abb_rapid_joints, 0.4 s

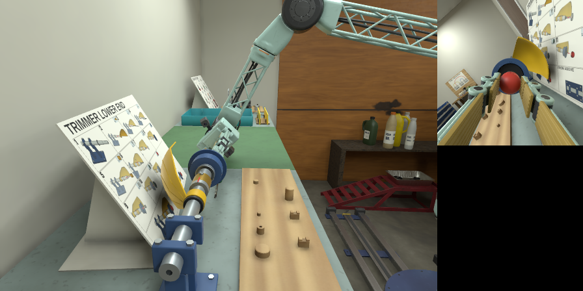R joints 7 71 81 85 94 -107, 914 233 114, 1 100 1, 71 0 -71, 40. Torso joints 147. Base. Camera 833 904 347, 9 -96 -28, -100 -9 -1
MoveAbsJ [6.8,71.0,81.4,84.9,93.6,-107.4], vmax, fine, tool0;
g_MoveTo 40.1;
Set_torso [147.4];
Set_base [0.0,0.0,0.0];

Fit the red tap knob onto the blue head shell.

MoveAbsJ [6.3,71.0,81.3,85.1,93.4,-107.3], vmax, fine, tool0;
g_MoveTo 29.4;
Set_base [0.0,0.1,0.0];
